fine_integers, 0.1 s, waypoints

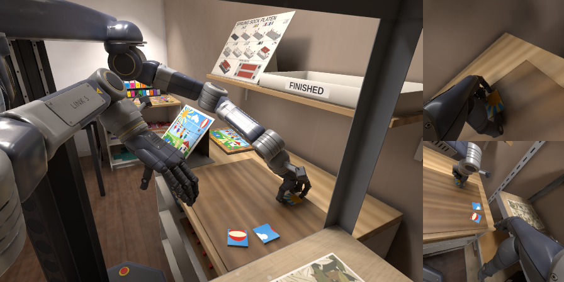R 343 -81 174, 0 0 -100, 100 0 0, 96, tips 15 -12 123, 21 106 124, 4 106 125, -13 107 122, -28 104 102. L 643 184 10, 0 0 -100, -78 -63 0, 35, tips 15 -12 112, 15 -82 113, 6 -44 74, -10 -40 66, -21 -39 60. Base. Camera 535 -444 458, -23 89 -39, 97 26 1
34306,-8109,17435,-22194,-22205,15,9600,1495,-1204,12306,2112,10565,12424,395,10633,12532,-1255,10669,12162,-2814,10437,10222,64308,18433,1029,28328,-13529,-9,3542,1522,-1232,11176,1522,-8184,11260,643,-4365,7406,-963,-4017,6589,-2116,-3880,5993,0,0,0

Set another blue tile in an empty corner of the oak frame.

34322,-8057,17435,-22200,-22207,10,9600,1492,-1200,12307,2112,10562,12425,393,10631,12533,-1256,10666,12164,-2815,10434,10224,64285,18412,920,28415,-13436,-102,2815,1638,-1716,10693,1646,-7577,10765,645,-4366,7416,-970,-4016,6539,-2096,-3876,5991,29,11,-4
